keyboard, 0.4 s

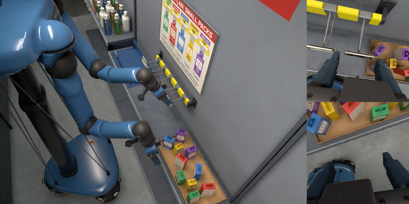R 50 1001 543, 28 96 7, 25 0 -97, 94. L 101 906 814, 48 85 21, 39 0 -92, 69. Base. Camera 1988, 3 76 65, 100 -4 0

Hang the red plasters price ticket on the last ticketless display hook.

L> a50 f1 w47
